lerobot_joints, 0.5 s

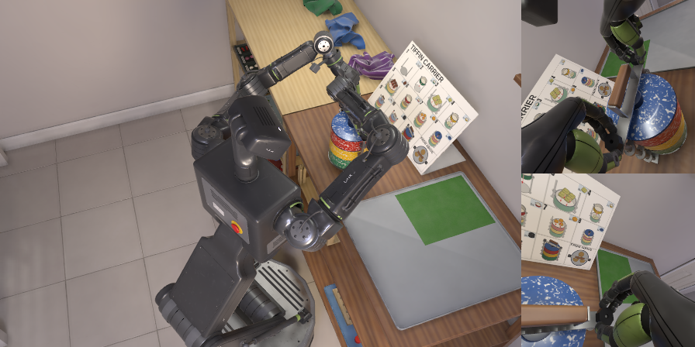R joints 122 7 -111 87 94 -100 126, 499 -49 1041, -1 0 -100, 58 -81 -1, 19, tips 16 30 124, 24 64 125, 6 66 125, -10 40 62, -21 39 56. L joints 80 25 -47 70 87 -92 -32, 573 112 1042, 0 0 -100, -31 95 0, 20, tips 15 -29 124, 24 -65 126, 6 -63 125, -10 -43 56, -22 -41 51. Torso joints 369. Base. Camera -470 -662 2286, 38 47 -80, 74 -67 -4
{"right_j1.pos": 122.4, "right_j2.pos": 7.2, "right_j3.pos": -110.8, "right_j4.pos": 87.5, "right_j5.pos": 93.9, "right_j6.pos": -99.6, "right_j7.pos": 125.9, "right_grip.pos": 20, "right_thumb_x.pos": 15.7, "right_thumb_y.pos": 30.5, "right_thumb_z.pos": 124.0, "right_index_x.pos": 24.0, "right_index_y.pos": 63.6, "right_index_z.pos": 125.1, "right_middle_x.pos": 6.0, "right_middle_y.pos": 66.0, "right_middle_z.pos": 125.2, "right_ring_x.pos": -9.9, "right_ring_y.pos": 40.2, "right_ring_z.pos": 61.7, "right_little_x.pos": -20.9, "right_little_y.pos": 39.2, "right_little_z.pos": 55.6, "left_j1.pos": 80.3, "left_j2.pos": 25.0, "left_j3.pos": -46.6, "left_j4.pos": 69.6, "left_j5.pos": 86.5, "left_j6.pos": -91.5, "left_j7.pos": -31.9, "left_grip.pos": 20, "left_thumb_x.pos": 15.4, "left_thumb_y.pos": -29.3, "left_thumb_z.pos": 124.2, "left_index_x.pos": 24.2, "left_index_y.pos": -65.0, "left_index_z.pos": 125.6, "left_middle_x.pos": 6.1, "left_middle_y.pos": -62.9, "left_middle_z.pos": 124.5, "left_ring_x.pos": -10.1, "left_ring_y.pos": -42.6, "left_ring_z.pos": 56.4, "left_little_x.pos": -21.6, "left_little_y.pos": -41.3, "left_little_z.pos": 51.5, "t1.pos": 368.7, "forward.pos": 0.0, "left.pos": 0.0, "turn_left.pos": 0.0}

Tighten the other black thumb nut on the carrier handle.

{"right_j1.pos": 122.9, "right_j2.pos": 16.1, "right_j3.pos": -108.3, "right_j4.pos": 99.1, "right_j5.pos": 85.0, "right_j6.pos": -87.8, "right_j7.pos": 106.5, "right_grip.pos": 29, "right_thumb_x.pos": 14.4, "right_thumb_y.pos": 25.8, "right_thumb_z.pos": 124.0, "right_index_x.pos": 24.0, "right_index_y.pos": 66.6, "right_index_z.pos": 125.1, "right_middle_x.pos": 6.8, "right_middle_y.pos": 70.1, "right_middle_z.pos": 125.5, "right_ring_x.pos": -10.0, "right_ring_y.pos": 40.1, "right_ring_z.pos": 62.7, "right_little_x.pos": -21.0, "right_little_y.pos": 39.2, "right_little_z.pos": 57.3, "left_j1.pos": 80.4, "left_j2.pos": 25.0, "left_j3.pos": -46.5, "left_j4.pos": 69.5, "left_j5.pos": 86.5, "left_j6.pos": -91.6, "left_j7.pos": -32.0, "left_grip.pos": 5, "left_thumb_x.pos": 14.3, "left_thumb_y.pos": -33.4, "left_thumb_z.pos": 123.1, "left_index_x.pos": 23.2, "left_index_y.pos": -62.0, "left_index_z.pos": 124.6, "left_middle_x.pos": 6.2, "left_middle_y.pos": -60.0, "left_middle_z.pos": 123.9, "left_ring_x.pos": -10.0, "left_ring_y.pos": -42.3, "left_ring_z.pos": 56.7, "left_little_x.pos": -21.0, "left_little_y.pos": -41.3, "left_little_z.pos": 52.6, "t1.pos": 367.8, "forward.pos": 0.0, "left.pos": 0.0, "turn_left.pos": 0.0}
